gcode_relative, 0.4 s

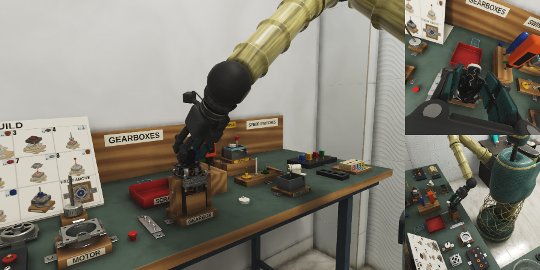R 655 -59 183, 71 -14 -69, -19 -98 1, 50. Base. Camera 156 366 315, 72 -68 -14, -69 -72 -3

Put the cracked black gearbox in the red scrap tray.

G91 G1 X7.2 Y-1.3 Z-6.3
